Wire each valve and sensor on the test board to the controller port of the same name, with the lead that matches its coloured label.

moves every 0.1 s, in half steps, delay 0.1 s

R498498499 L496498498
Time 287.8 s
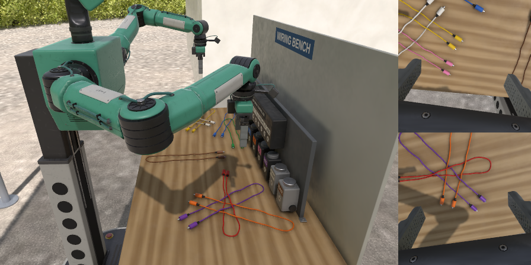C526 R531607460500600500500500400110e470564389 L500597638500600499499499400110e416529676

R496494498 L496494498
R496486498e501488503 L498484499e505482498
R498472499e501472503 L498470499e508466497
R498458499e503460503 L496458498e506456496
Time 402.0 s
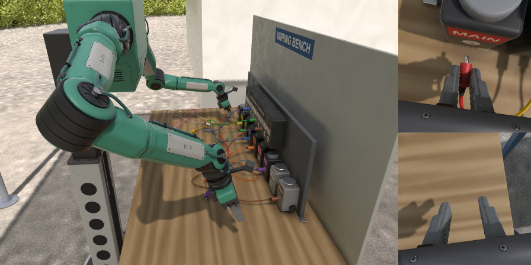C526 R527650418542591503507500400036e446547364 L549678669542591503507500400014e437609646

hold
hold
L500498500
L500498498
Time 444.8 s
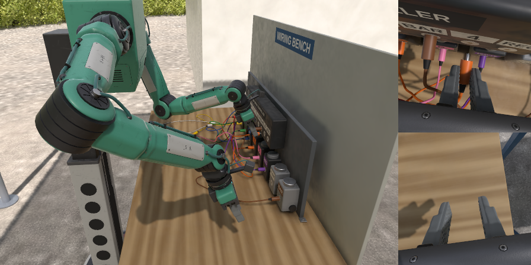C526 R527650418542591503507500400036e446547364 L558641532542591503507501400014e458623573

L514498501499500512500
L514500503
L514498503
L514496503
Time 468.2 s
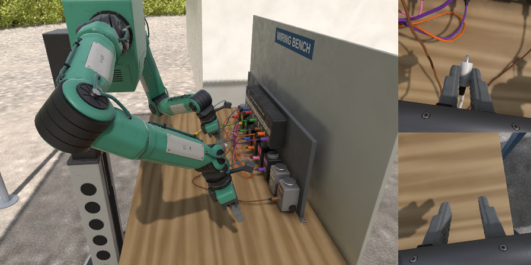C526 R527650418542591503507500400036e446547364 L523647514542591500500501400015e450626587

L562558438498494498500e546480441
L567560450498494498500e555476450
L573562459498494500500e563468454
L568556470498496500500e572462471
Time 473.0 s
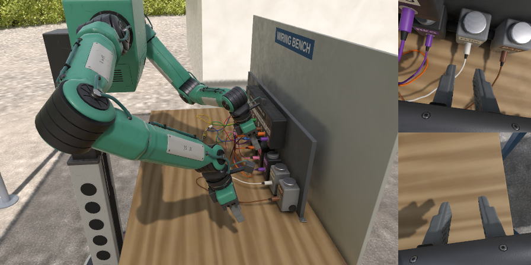C526 R527650417542591503507500400036e446547364 L552634497543590504510499401024e488605577

L469490606500482500500
L469498610500480500500e473520576
L471500610500480500500e471516578
L471502610502482500500e467514576
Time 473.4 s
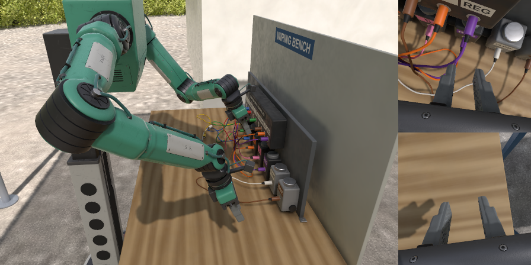C526 R527650418542591503507500400036e446547364 L545630518542590509523499403024e483610593

L469500608502482502500e463512574
L469498608500480500500e461508574
L469500610500480500500e457504575
L469500610500482500500e455500573
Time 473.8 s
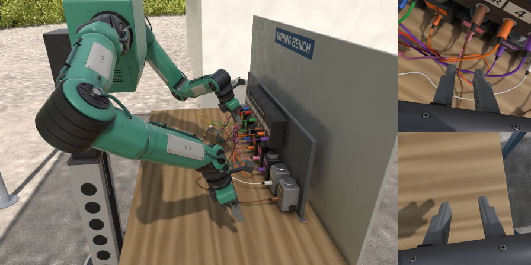C526 R527650418542591503507500400036e446547364 L539630542540590515536499407024e475612610

L469500608500482500500e453498571
L469500608502480500500e451494571
L471498608502480500500e449488569
L471498606500482500500e447484571
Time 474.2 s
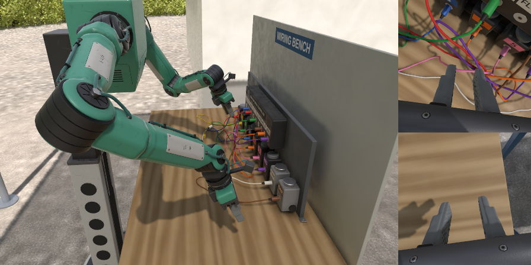C526 R527650418542591503507500400036e446547364 L533630565538590521549499413024e463612627

L469500606500482500500e445480571
L469498610500482500500
L469498608500482500500
L469500608500480500500
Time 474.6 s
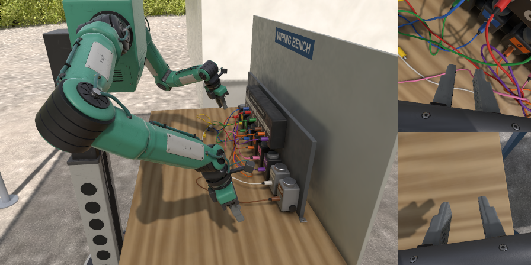C526 R527650418542591503507500400036e446547364 L527630588535590525560499420024e450608643

L469500608500480500500
L469498608502482500500e442454564
L469500606502482500500e444446562
L469504608500482500500
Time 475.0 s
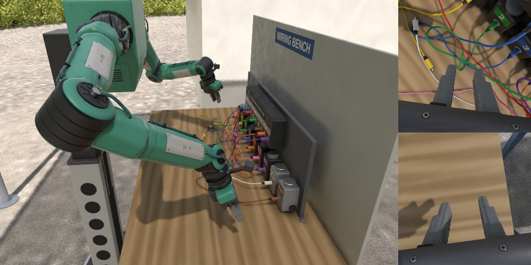C526 R527650418542591503507500400036e446547364 L520630612531590530571499429024e436600657

L469520602500482500500
L472542590500484500500
L477566577500488500500
L482582561500490500500
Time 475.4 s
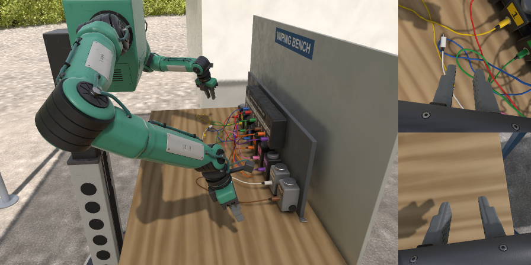C526 R526649418542591503507500400036e446547364 L514635633526590533579500439024e423589667

L485592547502492500500
L485598541502492500500e481514489
L486598535500494500500
L488596531500496500500
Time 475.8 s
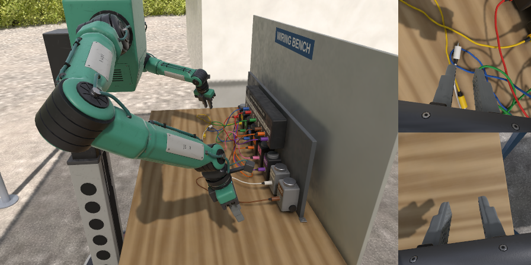C526 R527649418542591503507500400036e446547364 L511655645524590536583500445024e416589667

L491584519500496498500
L495564508
L498540502500500500500
hold
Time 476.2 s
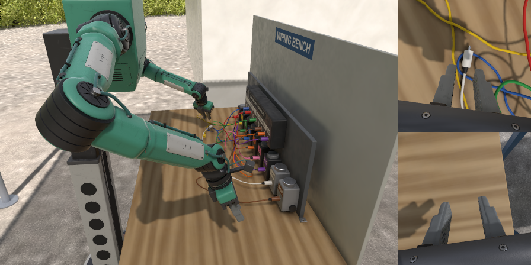C526 R527649418542591503507500400036e446547364 L510673650523590536585500447024e415595662

L498502500
hold
hold
L506520506
L513542513498502500500
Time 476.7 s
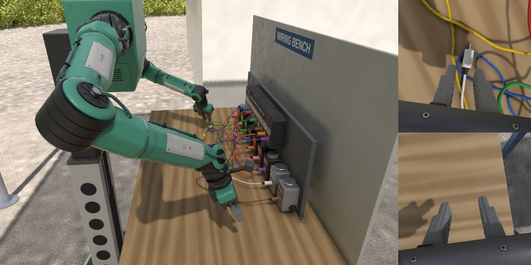C526 R527650418542591503507500400036e446547364 L510675650523590536585500447024e415596661

L515546513
L511536513500502500500
L507528513e514508495
L505524510
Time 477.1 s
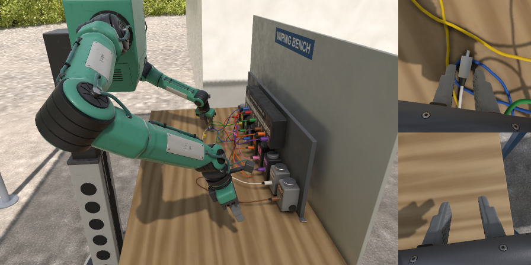C526 R527650418542591503507500400036e446547364 L513684652523591535584500446024e418600657

L502514506
hold
hold
L498498502500500500477
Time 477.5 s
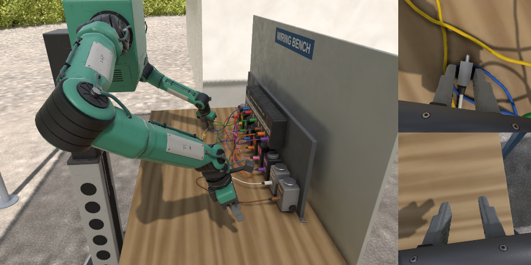C526 R527649418542591503507500400036e446547364 L514688653523591535584500446024e419601657

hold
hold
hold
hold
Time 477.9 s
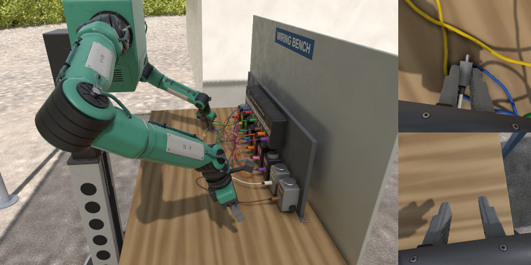C526 R527650418542591503507500400036e446547364 L514688654523591535584500446015e419601657

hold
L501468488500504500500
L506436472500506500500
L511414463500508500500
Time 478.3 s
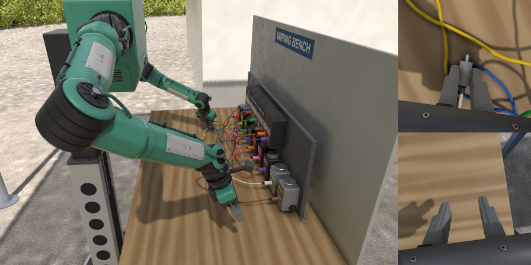C526 R527650418542591503507500400036e446547364 L514686653523591535583500445015e419600658

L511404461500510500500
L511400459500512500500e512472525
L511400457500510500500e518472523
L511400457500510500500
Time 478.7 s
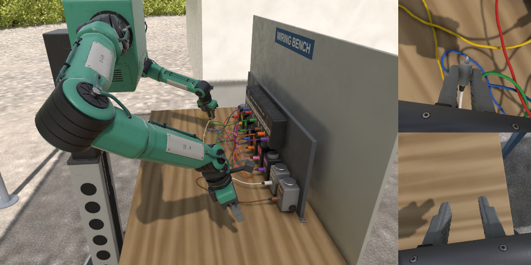C526 R527650418542591503507500400036e446547364 L517665644526591534579500439016e419594663

L509400453498512500500
L506406446498514502500
L504410440500516500500
L499414432500518500500
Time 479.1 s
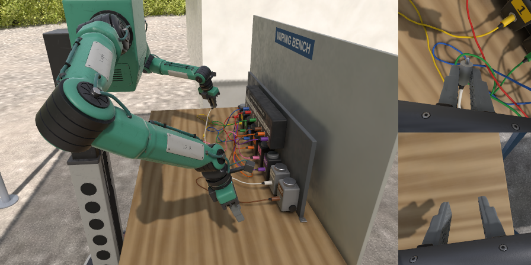C526 R527650418542591503507500400036e446547364 L519644633529591530573500432015e424591666

L495420425500520500500
L493428419500522500500
L492438409500524500500e554522478
L495452401500526500500
